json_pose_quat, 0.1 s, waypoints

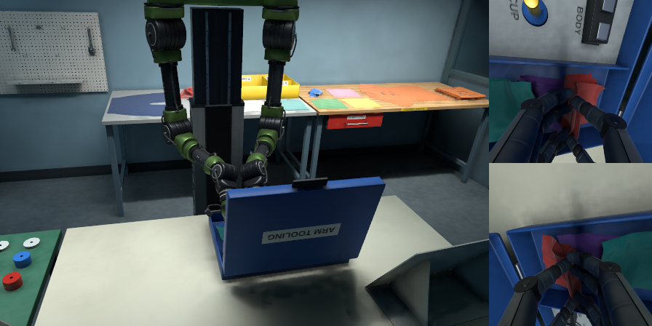R 563 -49 68, 25 6 -97, -97 4 -25, 0, tips 0 -8 145, 12 3 145, -12 4 147. L 563 32 69, 25 -6 -97, 97 1 25, 0, tips 0 8 145, 12 -4 147, -12 -3 146. Base. Camera 1543 -258 864, -87 21 -44, 22 97 3
{"right": {"position": [0.563, -0.049, 0.068], "rotation": [0.112, -0.688, 0.714, -0.066], "gripper": 0.000, "thumb": [0.000, -0.008, 0.145], "index": [0.012, 0.003, 0.145], "middle": [-0.012, 0.004, 0.147]}, "left": {"position": [0.563, 0.032, 0.069], "rotation": [0.110, 0.701, 0.702, 0.070], "gripper": 0.000, "thumb": [0.000, 0.008, 0.145], "index": [0.012, -0.004, 0.147], "middle": [-0.012, -0.003, 0.146]}, "base": [0.000, 0.000, 0.000]}

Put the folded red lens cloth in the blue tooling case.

{"right": {"position": [0.536, -0.051, 0.045], "rotation": [0.125, -0.688, 0.710, -0.082], "thumb": [0.000, 0.022, 0.125], "index": [0.012, -0.016, 0.133], "middle": [-0.012, -0.022, 0.131]}, "left": {"position": [0.535, 0.032, 0.046], "rotation": [0.121, 0.699, 0.700, 0.082], "gripper": 0.001, "thumb": [0.000, -0.023, 0.125], "index": [0.012, 0.021, 0.132], "middle": [-0.012, 0.019, 0.132]}}
